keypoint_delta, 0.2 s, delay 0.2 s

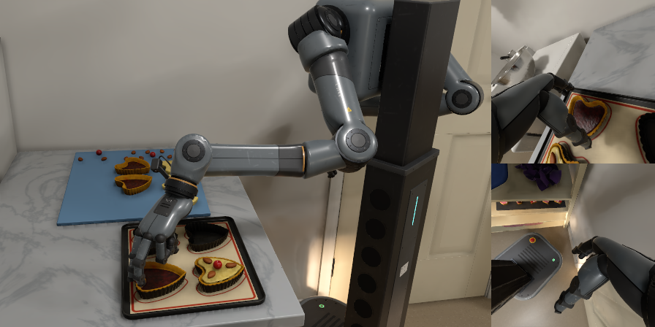R 365 650 1562, 37 84 -39, -75 52 41, 96, tips 17 -13 122, 29 106 123, 6 107 125, -18 107 121. L -152 553 825, 0 100 0, 47 0 88, 96, tips 17 12 122, 29 -105 124, 6 -106 125, -13 -41 67. Base. Camera 1432, 1 38 92, 100 -4 0

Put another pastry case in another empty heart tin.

R500500500 L477477570516499492484501513t500500500i500500500m500500500r500500500 B500500500
